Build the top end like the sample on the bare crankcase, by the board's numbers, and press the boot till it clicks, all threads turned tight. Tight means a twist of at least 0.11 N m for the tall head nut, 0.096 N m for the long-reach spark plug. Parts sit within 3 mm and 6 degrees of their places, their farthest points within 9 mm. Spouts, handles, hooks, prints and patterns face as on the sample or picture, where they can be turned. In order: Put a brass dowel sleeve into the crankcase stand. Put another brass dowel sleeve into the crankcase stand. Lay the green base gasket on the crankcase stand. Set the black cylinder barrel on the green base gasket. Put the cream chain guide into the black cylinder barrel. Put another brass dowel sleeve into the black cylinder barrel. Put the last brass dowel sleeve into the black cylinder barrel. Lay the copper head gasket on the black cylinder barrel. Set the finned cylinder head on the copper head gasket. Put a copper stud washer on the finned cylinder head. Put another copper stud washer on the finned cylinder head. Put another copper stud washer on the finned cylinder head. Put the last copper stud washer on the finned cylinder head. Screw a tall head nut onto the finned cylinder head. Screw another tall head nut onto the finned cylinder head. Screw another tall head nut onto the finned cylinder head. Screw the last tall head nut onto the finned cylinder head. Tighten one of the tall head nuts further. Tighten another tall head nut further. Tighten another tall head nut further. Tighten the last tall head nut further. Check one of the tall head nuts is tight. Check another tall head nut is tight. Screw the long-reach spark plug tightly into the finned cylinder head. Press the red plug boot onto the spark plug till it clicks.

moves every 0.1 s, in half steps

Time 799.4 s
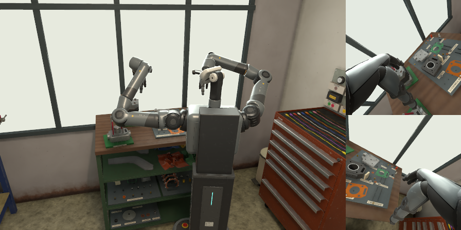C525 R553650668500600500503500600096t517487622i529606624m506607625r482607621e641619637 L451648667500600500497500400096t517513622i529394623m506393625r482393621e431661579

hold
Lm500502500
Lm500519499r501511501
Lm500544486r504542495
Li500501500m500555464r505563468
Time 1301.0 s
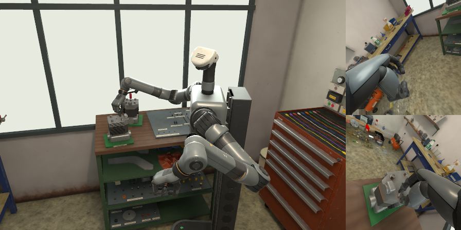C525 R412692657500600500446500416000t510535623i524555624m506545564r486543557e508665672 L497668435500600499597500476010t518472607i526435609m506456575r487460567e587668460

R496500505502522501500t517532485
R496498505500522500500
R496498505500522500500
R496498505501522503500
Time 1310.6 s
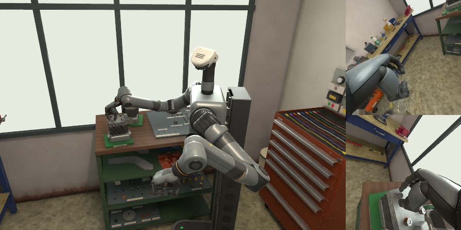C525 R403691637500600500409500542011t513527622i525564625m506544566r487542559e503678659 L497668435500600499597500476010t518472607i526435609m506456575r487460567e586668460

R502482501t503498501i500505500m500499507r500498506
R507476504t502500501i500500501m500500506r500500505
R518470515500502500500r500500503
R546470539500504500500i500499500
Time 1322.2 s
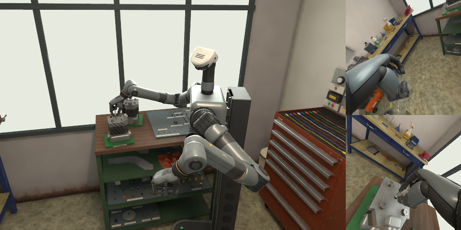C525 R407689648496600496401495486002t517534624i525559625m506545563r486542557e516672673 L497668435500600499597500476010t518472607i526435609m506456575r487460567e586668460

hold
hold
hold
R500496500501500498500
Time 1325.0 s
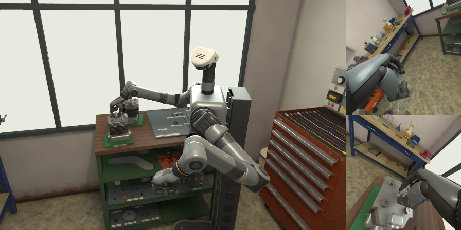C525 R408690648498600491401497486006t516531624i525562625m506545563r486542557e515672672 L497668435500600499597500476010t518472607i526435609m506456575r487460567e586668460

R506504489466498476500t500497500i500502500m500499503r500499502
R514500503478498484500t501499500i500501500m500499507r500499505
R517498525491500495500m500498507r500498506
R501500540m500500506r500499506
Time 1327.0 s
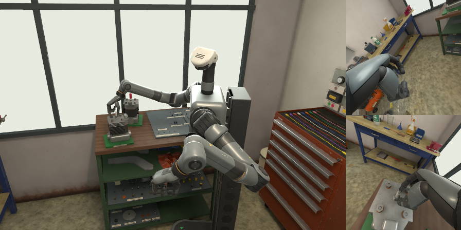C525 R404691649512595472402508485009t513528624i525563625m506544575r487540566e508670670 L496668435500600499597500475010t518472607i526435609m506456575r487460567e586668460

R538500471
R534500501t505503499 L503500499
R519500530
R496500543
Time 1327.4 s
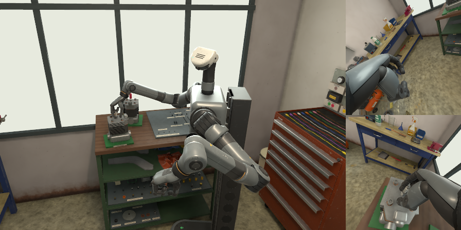C525 R410691647512595471402508484010t517529623i525567625m506544575r487540566e514672672 L497668435500600499597500476010t518472607i526435609m506456575r487460567e586668460

R477502549
R466504531t499500500i499494499
R468500502 L499498504
R483498469i500499500
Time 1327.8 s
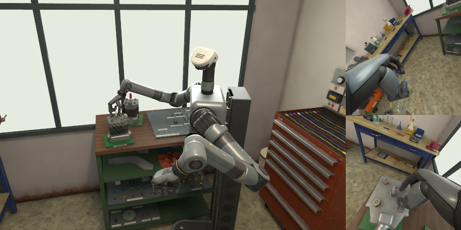C525 R405691653512595471402508484008t517529623i525563625m506544575r487540566e508670670 L497668435500600499597500476010t518472607i526435609m506456575r487460567e586668460

R502498450i500502500
R523500457i500502500
R537500472t505501501
R534500501 L503500499
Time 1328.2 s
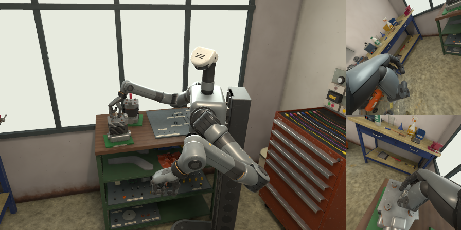C525 R408691645512595471402508484010t515528623i525564625m506544575r487540566e512672670 L496668435500600499597500475010t518472607i526435609m506456575r487460567e586668460

R520500528
R496500543
R477502549
R466502531t499500500i499494499
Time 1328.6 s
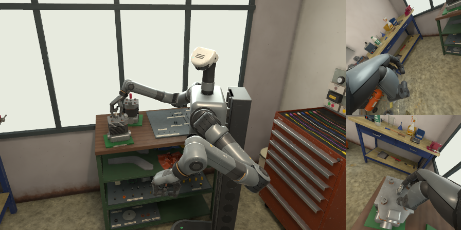C525 R409691650512595471402508484011t517529624i525568625m506544575r487540566e512671671 L497669434500600500597500476010t518472607i526435609m506456575r487460567e587668460

R468500502 L499498504
R483498469i500499500
R500498449 L501502496
R521500457
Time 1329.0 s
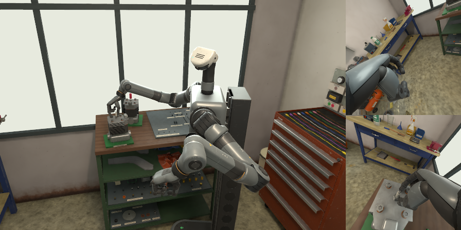C525 R404691648512595472402508485010t513527624i525563625m506544575r487540566e508670670 L496668435500600499597500475010t518472607i526435609m506456575r487460567e586668460

R537502472t504501500i500501500
R535500502t506504499 L501500498
R520498528t502501499
R496500543
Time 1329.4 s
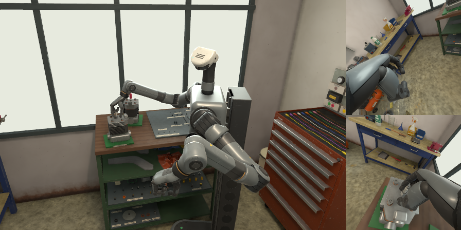C525 R411691647512595471402508484010t517529623i525567625m506544575r487540566e514672671 L497668435500600499597500476010t518472607i526435609m506456575r487460567e586668460

R477502549
R466502531i499494499
R468502502 L498498506
R483500469i500499500
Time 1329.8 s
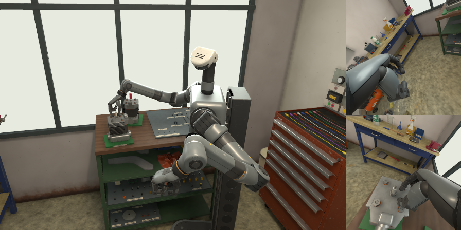C525 R405691653512595471402508484008t517528623i525562624m506544575r487540566e508670670 L496668436500600499597500476010t518472607i526435609m506456575r487460567e586668460

R502498450
R523498457 L503500497
R537500472t504502501i500501500
R533500503
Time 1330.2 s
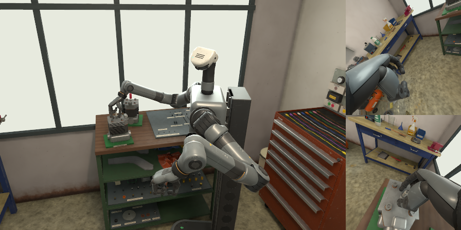C525 R408691645512595471402508484010t516527623i525564625m506544575r487540566e512672670 L496668435500600499597500475010t518472607i526435609m506456575r487460567e586668460

R519498530 L501502498
R496500543
R477502549
R466504531t499500500i499494499
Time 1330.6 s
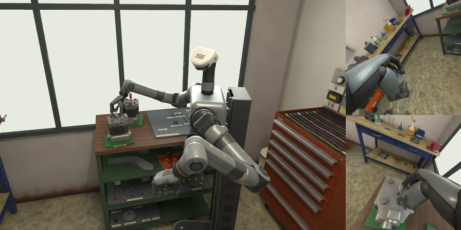C525 R408691652512595471402508484010t517529624i525566625m506544575r487540566e512671671 L497669434500600500597500476010t518472607i526435609m506456575r487460567e587668460

R468502500 L499498504
R483498469i500499500 L498500499
R500498449 L499502496
R523498457
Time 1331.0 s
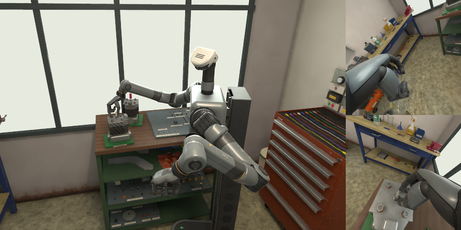C525 R404691648512595472402508485010t513527624i525563625m506544575r487540566e508671669 L496668435500600499597500475010t518472607i526435609m506456575r487460567e586668460

R537500472t505501500i500501500
R533500503t506503499
R519500530t502501499 L503500497
R496502541
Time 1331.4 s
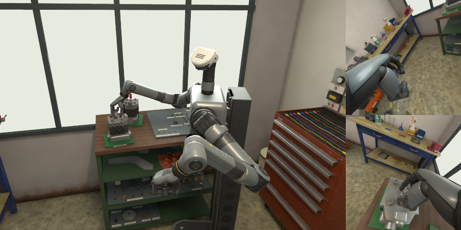C525 R410691647512595471402508484010t517529623i525566625m506544575r487540566e514672671 L497668435500600499597500475010t518472607i526435609m506456575r487460567e586668460

R479502550t499500500 L499498504
R466502531i499494499
R466500501 L499498504
R483498469i500499500
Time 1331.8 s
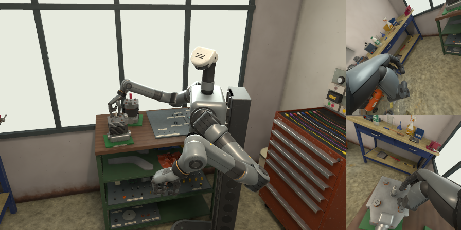C525 R405691653512595471402508484008t517529623i525562624m506544575r487540566e508670670 L497668436500600499597500476010t518472607i526435609m506456575r487460567e586668460

R502498450
R523500457
R537500472i500501500
R533500503t505504500
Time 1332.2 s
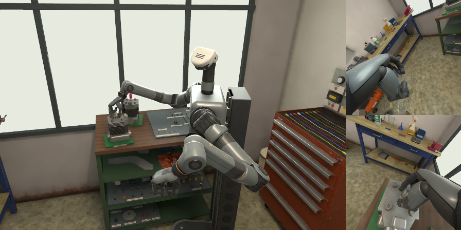C525 R408691645512595471402508484010t516527623i525564625m506544575r487540566e512672670 L496668435500600499597500475010t518472607i526435609m506456575r487460567e586668460

R523500527t502501500 L501500498
R512502525 L500500500
R505502516
Rt499500500i499494499
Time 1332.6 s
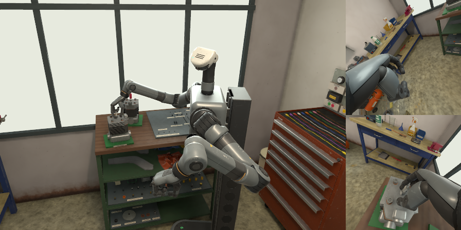C525 R411690647512595471402507484012t517528623i526570626m506544575r487540566e514672672 L497669434500600500597500476010t518472607i526435609m506456575r487460567e587668460

R504502514i499492499 L498498506
Ri499491498
Ri499489498
Ri499487497
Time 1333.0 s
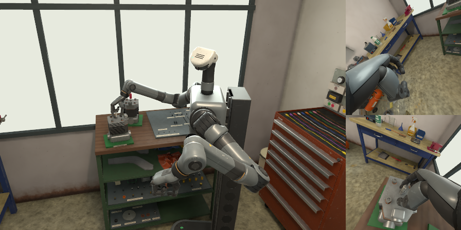C525 R411690648512595471402507484013t516528623i526571626m506544575r487540566e514672672 L496669435500600499597500476010t518472607i526435609m506456575r487460567e586668460

R502504511i499486497
R491504526i498485496
R478504539i498484496
R470502526i498484496 L503498503
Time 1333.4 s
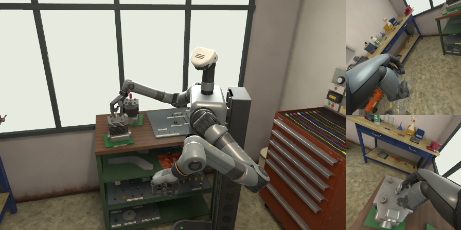C525 R408691652512595471402508484008t516528623i525562624m506544575r487540566e512671671 L496668435500600499597500475010t518472607i526435609m506456575r487460567e586668460

R466500495i499493498 L504498501
R479500468i501505502
R500500451i501509503 L501500496
R523498459i501508502
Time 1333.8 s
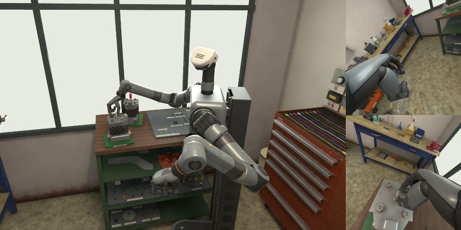C525 R405691649512595472401508485009t513527623i525560624m506544575r487540566e509671669 L496668435500600499597500475010t518472607i526435609m506456575r487460567e586668460

R538500471t504502500
R534500501t505504500i500502500
R519500530t502502500 L501502498
R498502544
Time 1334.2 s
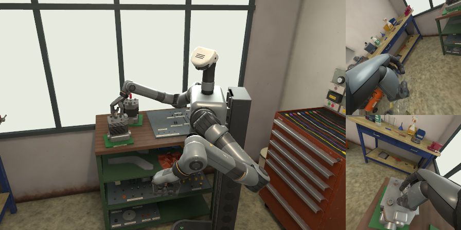C525 R410691646512595471402508484009t517529624i525564625m506544575r487540566e514672671 L497668435500600499597500475010t518472607i526435609m506456575r487460567e586668460

R479502550t499500500 L497500503
R468502531i499495499
R466500501 L496498505
R483500471i500499500
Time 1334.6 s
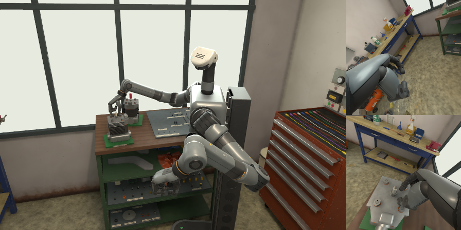C525 R405691653512595471402508484008t517529624i525563625m506544575r487540566e508670670 L496668436500600499597500476010t518472607i526435609m506456575r487460567e586668460

R504498453
R523498457i500501500 L503500497
R536500470t504500500
R534500501t506503500
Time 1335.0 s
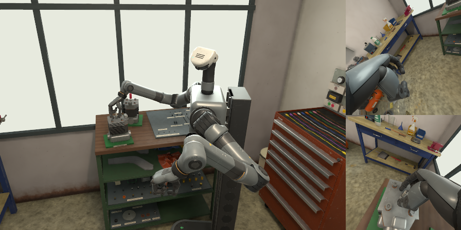C525 R408691645512595471402508484010t515527624i525564625m506544575r487540566e512672670 L496668435500600499597500475010t518472607i526435609m506456575r487460567e586668460

R521498532t502501500e524492517
R498500544
R477502549t499500500
R467502529i499493499
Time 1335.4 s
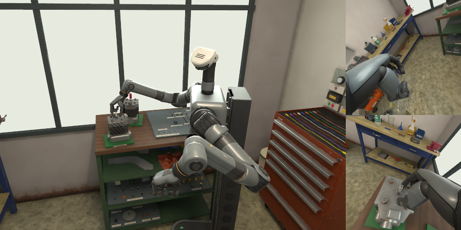C525 R408691652512595471402508484010t517528624i525567625m506544575r487540566e512670672 L497668434500600499597500476010t518472607i526435609m506456575r487460567e587668460

R466500499 L499498504
R483500469i500499500
R502498452 L501502496
R523498457i500501500
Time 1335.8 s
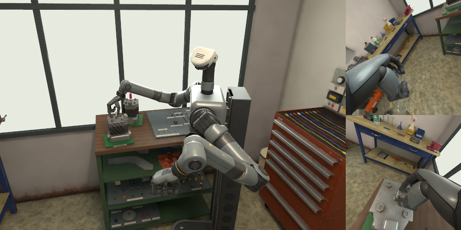C525 R405691648512595472402508485010t513527624i525563625m506544575r487540566e509670670 L496668435500600499597500475010t518472607i526435609m506456575r487460567e586668460

R537500472
R533500503t505504500
R519500530t502502500 L501500498
R498502544t500501500 L498500499
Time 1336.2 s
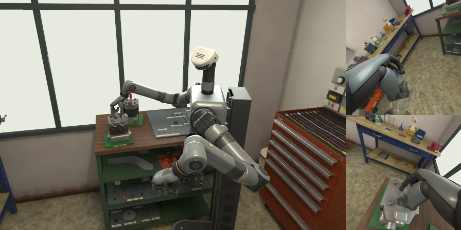C525 R410691646512595471402508484010t517528624i525565625m506544575r487540566e514672672 L497668435500600499597500475010t518472607i526435609m506456575r487460567e586668460

R479502550
R466502531i499494499
R466502501
R483500469i500499500
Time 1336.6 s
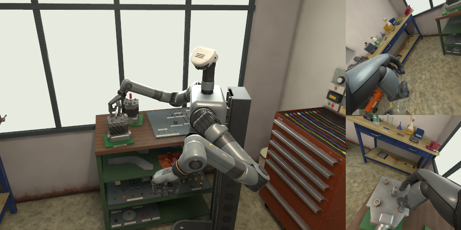C525 R405691653512595471402508484008t517529624i525564625m506544575r487540566e509669670 L497668435500600499597500476010t518472607i526435609m506456575r487460567e586668460

R502498450
R523498457i500501500
R537500472t505501500i500501500
R533500503
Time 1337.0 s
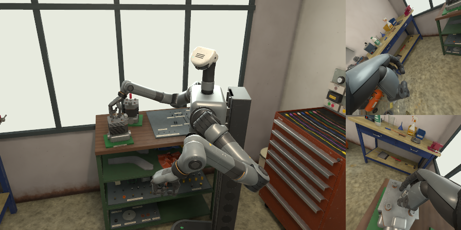C525 R409691645512595471402508484010t516528624i525564625m506544575r487540566e512672671 L496668435500600499597500475010t518472607i526435609m506456575r487460567e586668460

R519500530 L503500499
R496500543
R479502550t499500500 L499500502
R468502531i499494499
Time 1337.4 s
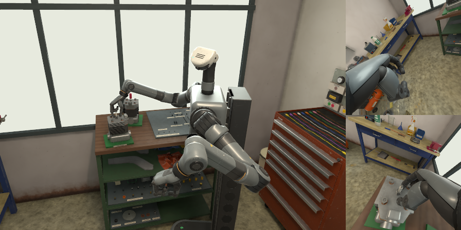C525 R408691652512595471402508484010t517529624i525567625m506544575r487540566e512670672 L497668434500600500597500476010t518472607i526435609m506456575r487460567e587668460

R468502502 L497498503
R483500469i500499500 L498500499
R502498450i500501500
R521498457 L503502497
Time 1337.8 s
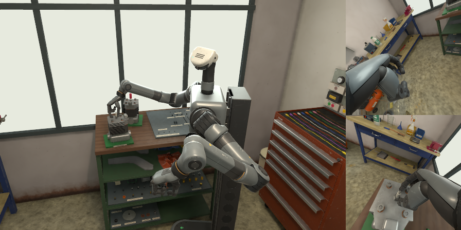C525 R405691648512595472402508485010t513527624i525563625m506544575r487540566e509670670 L496668435500600499597500475010t518472607i526435609m506456575r487460567e586668460

R537500472t504502500
R532500505t505504499
R519500530t502501500
R498500544
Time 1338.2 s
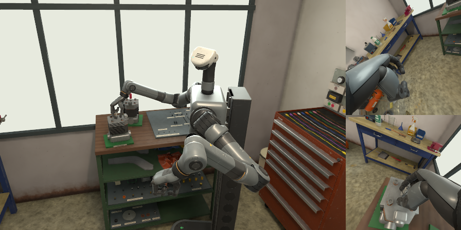C525 R411691647512595471402508484010t518529623i525568625m506544575r487540566e514672672 L497668435500600499597500476010t518472607i526435609m506456575r487460567e586668460

R479502550t499500500 L499498502
R466502531t499500500i499493499
R466502501 L498498506
R483500469i500499500
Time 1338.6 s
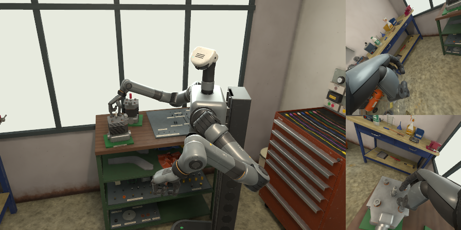C525 R405691653512595471402508484008t517529624i525563625m506544575r487540566e509669670 L496668436500600499597500476010t518472607i526435609m506456575r487460567e586668460

R502498450i500501500 L502502494
R523496459
R531498477504500501500t504501500i500501500
R518500496520500509500t506503500
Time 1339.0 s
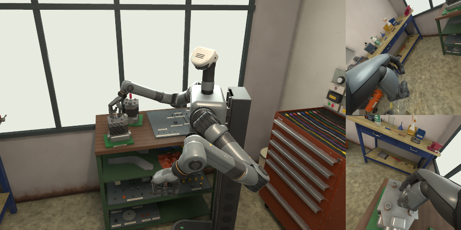C525 R408691646512595473402508485010t515527624i525564625m506544575r487540566e512672670 L497668435500600499597500475010t518472607i526435609m506456575r487460567e586668460

R499500510537494517500t502501500
R493500508527470514500t500501500
R496502505509444505500
R496502501500430500500
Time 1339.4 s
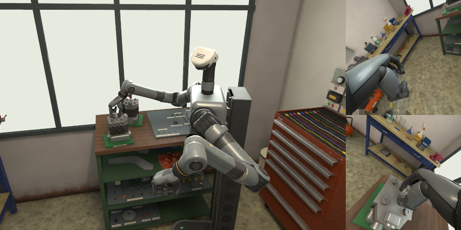C525 R407691647506599491407503464009t517529624i525564625m506544575r487540566e512669672 L497668435500600499597500476010t518472607i526435609m506456575r487460567e586668460

R496500501500428500500
R497500497500426500500
R499498496500428500500
R499498496499432497500 L500500500
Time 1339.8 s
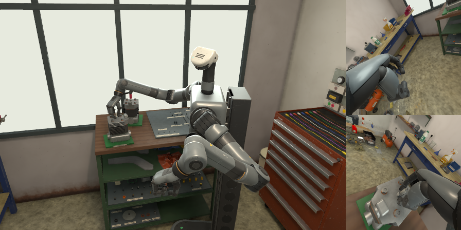C525 R407691647509599496439502421009t517529624i525564625m506544575r487540566e501663669 L497668435500600499597500476010t518472607i526435609m506456575r487460567e586668460

R499500497501442498500
R499500497500458500500
R500500500500478500500
R502500501500492500500
